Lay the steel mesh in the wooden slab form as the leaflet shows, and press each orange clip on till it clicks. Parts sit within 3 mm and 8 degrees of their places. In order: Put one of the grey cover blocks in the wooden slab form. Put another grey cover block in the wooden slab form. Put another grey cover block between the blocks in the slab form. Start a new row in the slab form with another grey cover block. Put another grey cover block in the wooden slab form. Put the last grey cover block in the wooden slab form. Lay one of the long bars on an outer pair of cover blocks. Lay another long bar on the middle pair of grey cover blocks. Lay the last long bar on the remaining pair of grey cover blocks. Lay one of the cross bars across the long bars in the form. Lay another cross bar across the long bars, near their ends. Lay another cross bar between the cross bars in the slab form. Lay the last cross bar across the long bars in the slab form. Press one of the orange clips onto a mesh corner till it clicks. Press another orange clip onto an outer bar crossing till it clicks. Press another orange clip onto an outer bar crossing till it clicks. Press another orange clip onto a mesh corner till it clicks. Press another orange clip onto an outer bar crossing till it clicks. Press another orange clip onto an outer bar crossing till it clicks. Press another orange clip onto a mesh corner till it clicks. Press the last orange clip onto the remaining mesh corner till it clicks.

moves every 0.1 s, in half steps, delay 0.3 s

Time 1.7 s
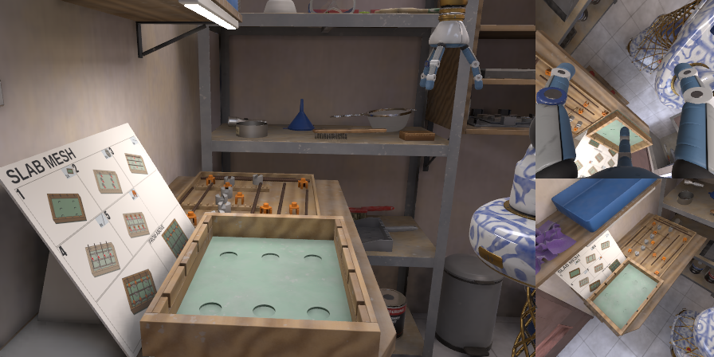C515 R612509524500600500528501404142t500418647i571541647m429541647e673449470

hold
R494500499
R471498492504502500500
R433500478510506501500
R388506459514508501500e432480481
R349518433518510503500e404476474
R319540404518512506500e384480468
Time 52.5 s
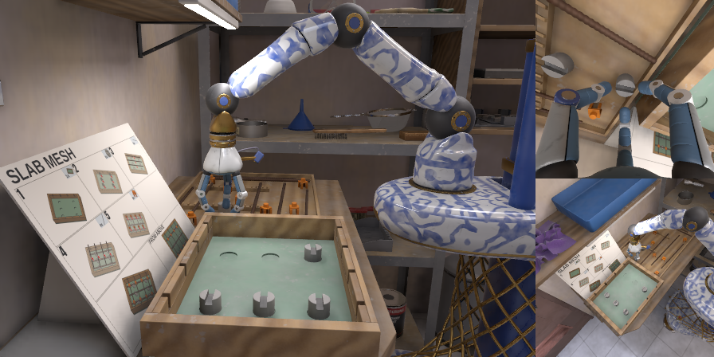C515 R475582487499600501492501400045t500470647i527515647m474515647e544478499

hold
hold
hold
Rt500505500i495497500m505497500
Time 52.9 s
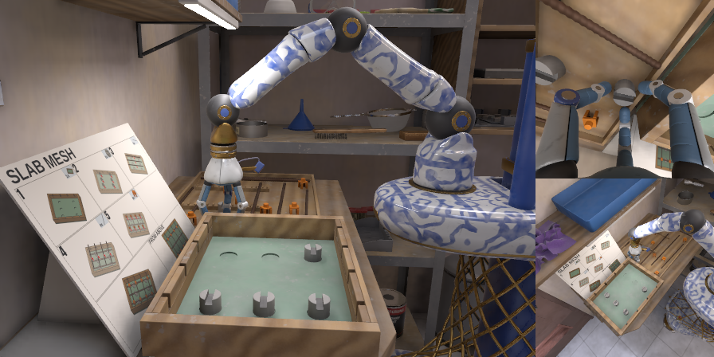C515 R475587487498600501492501400045t500470647i527515647m474515647e543480498

hold
Rt500505500i495497500m505497500
Rt500505500i495497500m505497500
Rt500505499i494497498m506496498
Rt500514494i482490491m518489491
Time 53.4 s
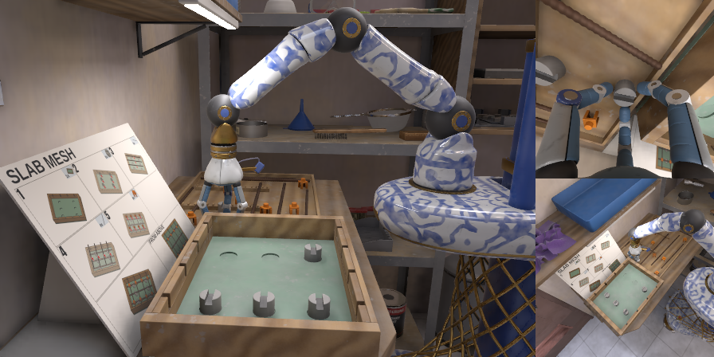C515 R475587487498600501492501400036t500474647i523513647m478513647e543479498

Rt500519490i476486485m524486485
Rt500517492i479488488m521489488
Rt500512494m518492490
Rt500513494
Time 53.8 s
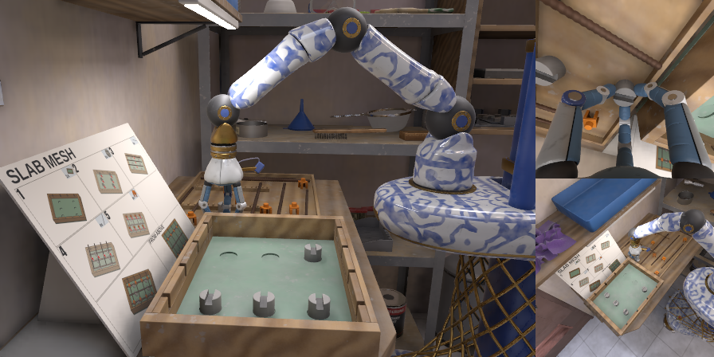C515 R475586487498600501492501400023t500481645i518510645m483508645e543479498

Rm518492490
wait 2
R501498502
R500496504
R502496511
R504498518
R505498523
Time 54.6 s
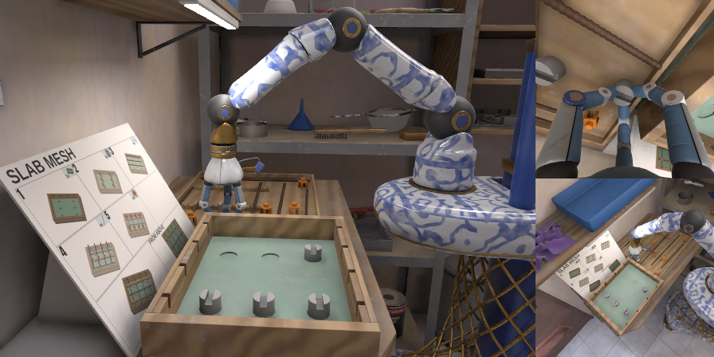C515 R475586487498600501492501400022t500481645i518510645m484507645e543479498

R505498523
R502500515
R501504506
hold
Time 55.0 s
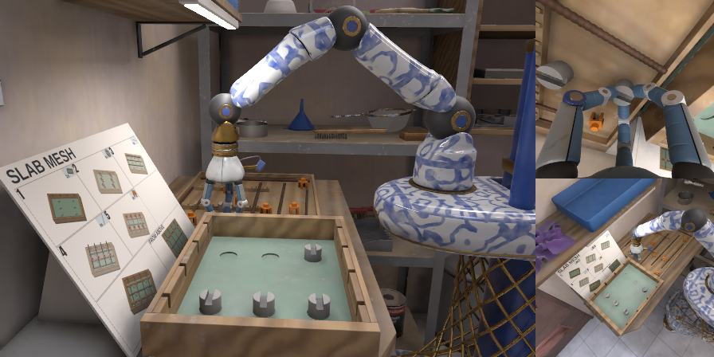C515 R476586491498600501492501400022t500481645i518510645m484507645e544478500

hold
hold
hold
Rt500510496i486492493m513494494
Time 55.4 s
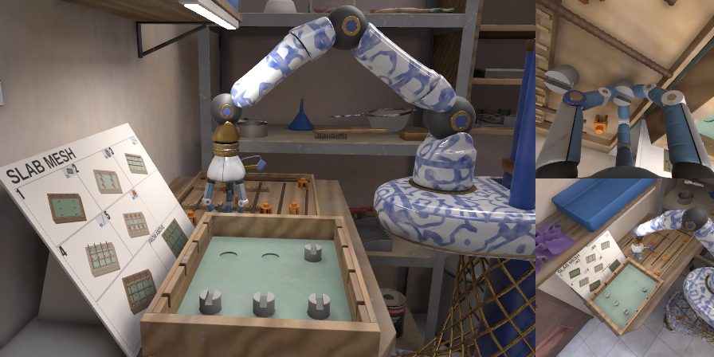C515 R476586492498600501492501400022t500481645i518510645m484507645e544478501

Rt500503499i495497498m505498498
Rt500499500i501500500m499500500
Ri501501500m499501500
Rt500498500i501501500m499501500
Rt500497500i501501500m499501500
Rt500492501i505503500m494504500
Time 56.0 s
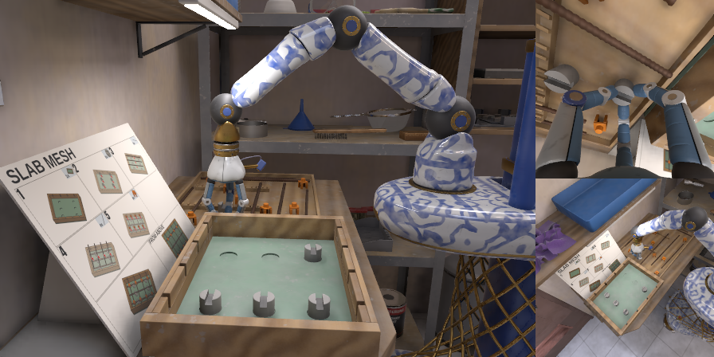C515 R476586492498600501492501400025t500480645i520511646m482508645e544478501

Rt500490501m493505500
Rt500489502i505503501m494505501
Rt500490502m496504501
R501498502t500492502
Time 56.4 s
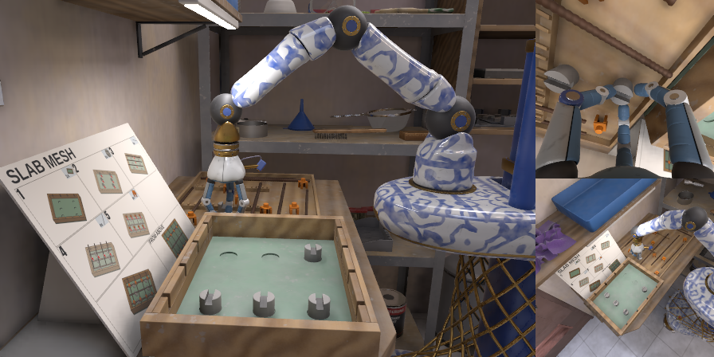C515 R476586492498600501492501400035t500475645i523513646m478511645e544478501

R501490502t500493501i501501500
R501480502500504500500t500495501
R498476501500518500500t500498501
R500478500500536500500t500501500
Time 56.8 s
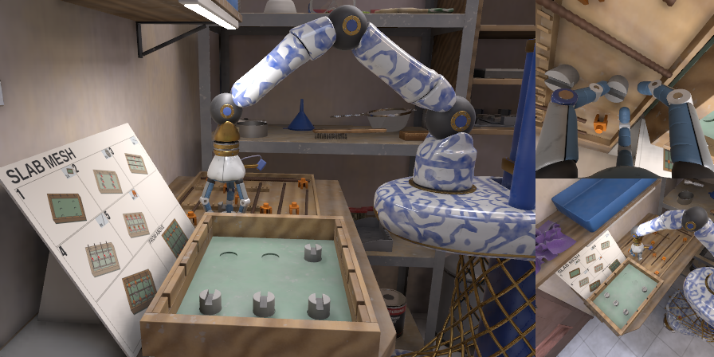C515 R476586492498600501492501400047t500465647i526515647m474515646e544478501

R501484502500546500500t500503500
R502486503500544500500t500504499
R500490504500528500500t500504499
Rt500504499
